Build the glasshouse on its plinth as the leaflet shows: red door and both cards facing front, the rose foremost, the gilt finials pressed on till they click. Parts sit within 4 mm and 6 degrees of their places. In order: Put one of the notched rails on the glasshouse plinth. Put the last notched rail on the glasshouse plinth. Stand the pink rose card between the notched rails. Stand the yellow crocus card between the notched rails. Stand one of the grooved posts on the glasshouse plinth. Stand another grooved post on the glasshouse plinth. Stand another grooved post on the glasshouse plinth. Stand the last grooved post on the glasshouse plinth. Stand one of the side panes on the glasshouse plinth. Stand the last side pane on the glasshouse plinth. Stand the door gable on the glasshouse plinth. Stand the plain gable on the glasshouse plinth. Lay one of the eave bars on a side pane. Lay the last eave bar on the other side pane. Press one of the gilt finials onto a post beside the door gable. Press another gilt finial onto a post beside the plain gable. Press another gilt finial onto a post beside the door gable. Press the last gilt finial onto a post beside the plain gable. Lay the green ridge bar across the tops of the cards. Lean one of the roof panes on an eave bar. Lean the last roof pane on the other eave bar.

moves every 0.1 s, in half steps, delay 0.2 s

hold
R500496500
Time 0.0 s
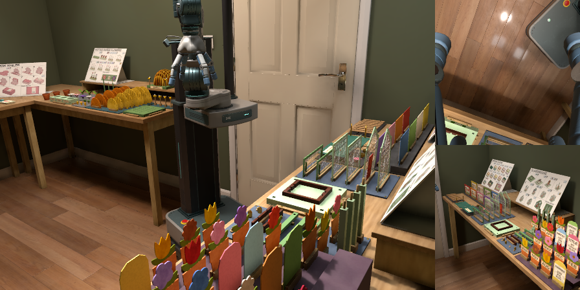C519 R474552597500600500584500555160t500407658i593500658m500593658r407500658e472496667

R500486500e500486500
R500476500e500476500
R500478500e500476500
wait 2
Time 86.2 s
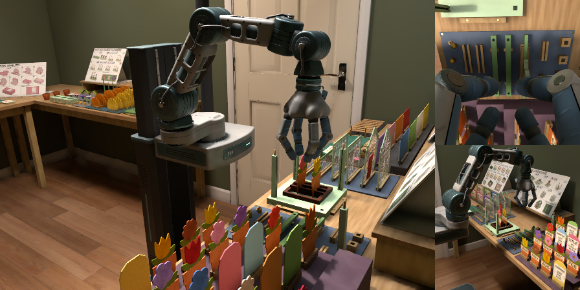C519 R550582463497600496518497402034t500473657i526500658m500526657r473500658e496505508

R531510390496442495500
R532510393496444495500
R530510402495448494500
R521508423496458495500
R514504445496472495500
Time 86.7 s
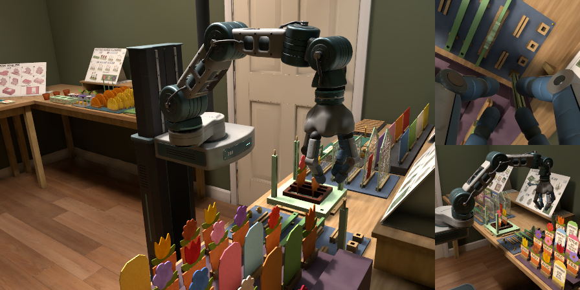C519 R557584438503600494561494421034t500473657i526500658m500526657r473500658e506514491

R509504472497486498500
R503502490
hold
hold
hold
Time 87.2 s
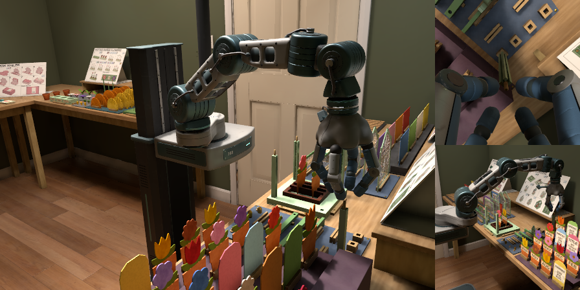C519 R561585423508599494580490440034t500473657i526500658m500526657r473500658e510521482

R502516501
R502532501
R500546500e498518496
R500548500e498520496
R500542500
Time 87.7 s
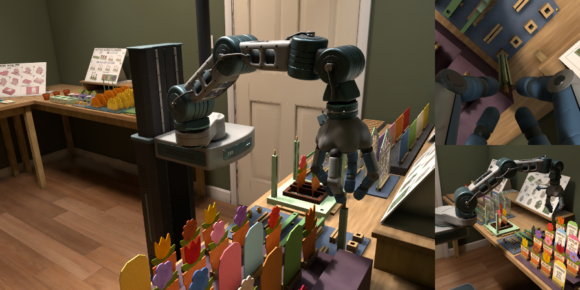C519 R562588423508599494579490440034t500473657i526500658m500526657r473500658e510521482

R500530500
R499516502
hold
hold
hold
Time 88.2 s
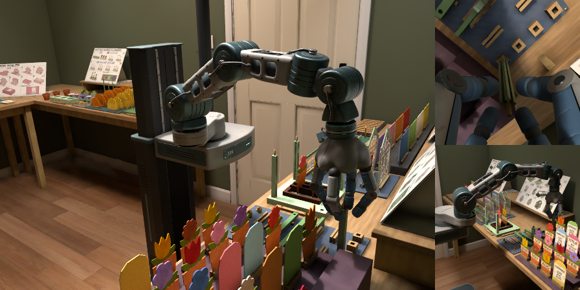C519 R561598423508599494579490440034t500473657i526500658m500526657r473500658e510525482

hold
Rt500505500i495500500m500496501r506500500
hold
Rt500505500i495500500m500496500r506500500
Rt500505500i495500500m500494500r506500500
Rt500505500i495500500m500494500r506500500
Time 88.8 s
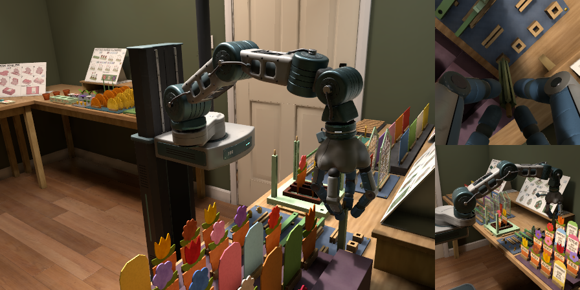C519 R561598423508599493579490440026t500478657i522500658m500523658r478500658e510525482

Rt500505500i495500500m500495500r506500500
Rt500505500i495500500m500494500r506500500
Rt500505500i495500500m500494500r506500500
Rt500505500i497500500m500494500r502500499
Rt500505497i491500495m500491495r510500494
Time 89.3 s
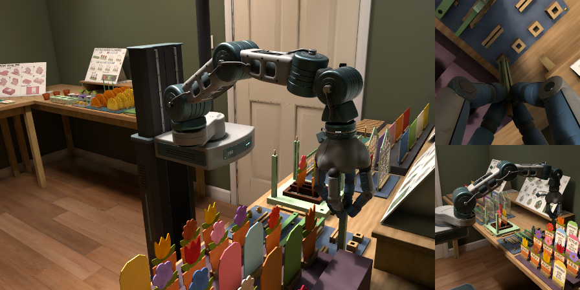C519 R561598423508599493579489440012t500485658i516500658m500516658r485500658e510525482

Rt500515490i475500484m500475484r526500483
Rt500525482i462500471m500462470r538500470
Rt500526481i460500468m500460467r541500467
Rt500525482
Rt500525483i461500469r540500468
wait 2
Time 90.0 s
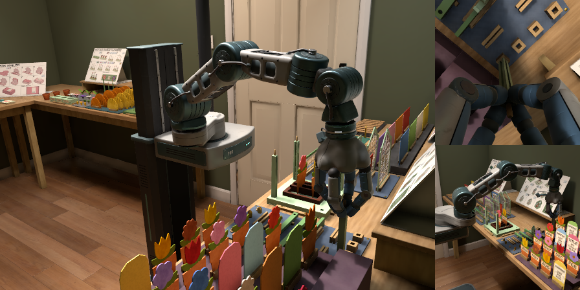C519 R561598423508599493579490440007t500488656i514500657m500513657r488500657e510525482

R500480500
R502456501
R503428510
R504420528
R505438562
R510468596502500501500e479462557
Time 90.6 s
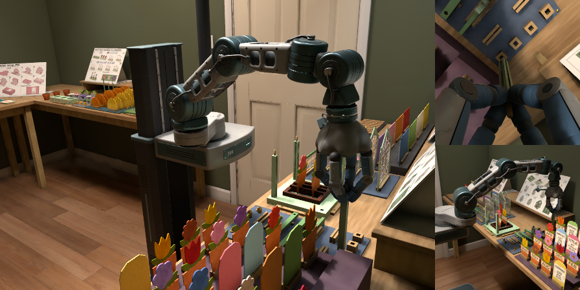C519 R562587424508599493579489440007t500488656i514500657m500513657r488500657e509522483

R511494610e478468561
R512512613
R512520613503500502500
R509520613
R510520611
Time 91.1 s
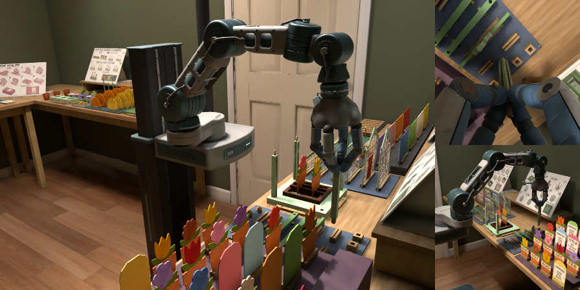C519 R564582446508599493579490440007t500488656i514500657m500513657r488500657e504512497

R511522610
R511524607
R511526597502498501500e494496541
R508528569
R502528540502500501500t500524484i461500468m500461467
